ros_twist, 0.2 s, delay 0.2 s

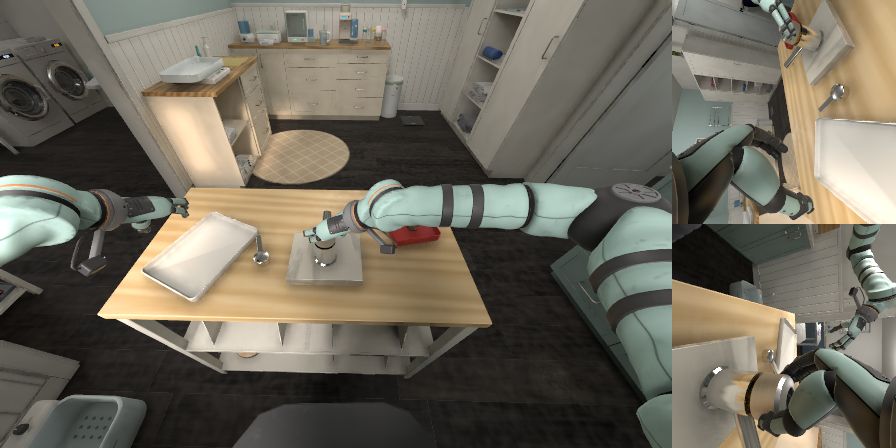R 505 20 934, 55 16 -82, -27 96 1, 47, tips 12 10 104, 17 69 105, 3 69 105. L 491 361 1003, 43 38 -82, -66 75 1, 59, tips 13 -4 104, 18 -75 106, 3 -75 105. Camera 153 0 1352, 68 -1 -73, -1 -100 0

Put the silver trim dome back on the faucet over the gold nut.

right_twist: {linear: {x: -0.003, y: -0.003, z: -0.032}, angular: {x: 0.00, y: 0.00, z: 0.00}}
right_gripper: {position: 0.032}
right_thumb: {thumb_x: 0.000, thumb_y: 0.000, thumb_z: 0.000}
right_index: {index_x: 0.000, index_y: 0.000, index_z: 0.000}
right_middle: {middle_x: 0.000, middle_y: 0.000, middle_z: 0.000}
left_twist: {linear: {x: -0.002, y: 0.001, z: 0.001}, angular: {x: 0.00, y: 0.00, z: 0.00}}
left_gripper: {position: 0.060}
left_thumb: {thumb_x: 0.000, thumb_y: 0.000, thumb_z: 0.000}
left_index: {index_x: 0.000, index_y: 0.000, index_z: 0.000}
left_middle: {middle_x: 0.000, middle_y: 0.000, middle_z: 0.000}
